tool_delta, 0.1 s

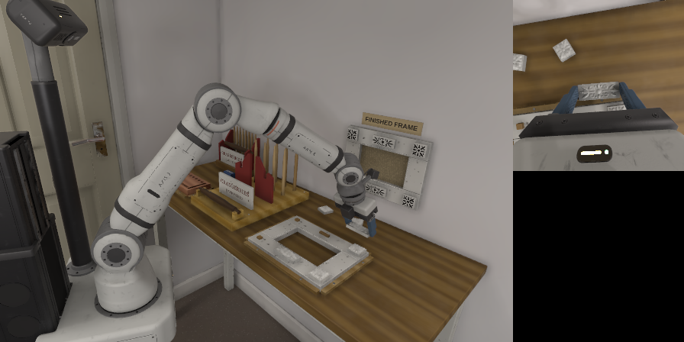R 318 498 843, 35 90 26, 61 -1 -79, 75. Base. Camera 564, 1 36 93, 100 -2 0

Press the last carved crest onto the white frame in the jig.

R473460479502499497490 B500500500
